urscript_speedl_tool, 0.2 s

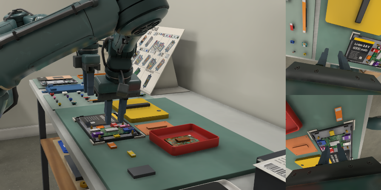R -72 284 844, -11 96 25, -91 1 -41, 24. L -171 257 1045, 0 100 0, 42 0 -91, 32. Base. Camera 341, 0 25 97, 100 -2 0

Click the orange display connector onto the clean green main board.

speedl(in_tool([0.188, 0.077, -0.051, -0.02, 0.03, 0.01]), a=5) # right
rq_move(198) # right
speedl(in_tool([0.000, 0.000, 0.000, 0.00, 0.00, 0.00]), a=5) # left
rq_move(181) # left
set_base([0.000, 0.000, 0.00])
